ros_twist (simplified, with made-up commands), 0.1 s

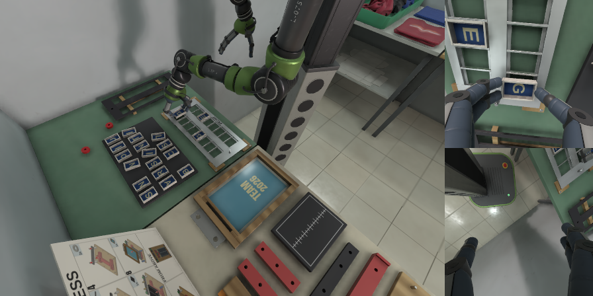R 80 -222 1037, 22 0 -98, 98 0 22, 126, tips 0 -75 146, 12 74 147, -12 74 147. L 374 -37 889, 0 -12 -99, 87 49 -6, 49, tips 0 33 145, 12 -33 146, -12 -33 146. Base. Camera 336 647 1534, -14 -57 -81, -98 19 4

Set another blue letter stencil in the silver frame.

right_twist: {linear: {x: 0.000, y: 0.000, z: 0.000}, angular: {x: 0.00, y: 0.00, z: 0.00}}
right_gripper: {position: 0.126}
right_thumb: {thumb_x: 0.000, thumb_y: 0.000, thumb_z: 0.000}
right_index: {index_x: 0.000, index_y: 0.000, index_z: 0.000}
right_middle: {middle_x: 0.000, middle_y: 0.000, middle_z: 0.000}
left_twist: {linear: {x: 0.000, y: 0.000, z: -0.023}, angular: {x: 0.00, y: 0.00, z: 0.00}}
left_gripper: {position: 0.034}
left_thumb: {thumb_x: 0.000, thumb_y: 0.000, thumb_z: 0.000}
left_index: {index_x: 0.000, index_y: 0.000, index_z: 0.000}
left_middle: {middle_x: 0.000, middle_y: 0.000, middle_z: 0.000}
cmd_vel: {linear: {x: 0.000, y: 0.000}, angular: {z: 0.00}}
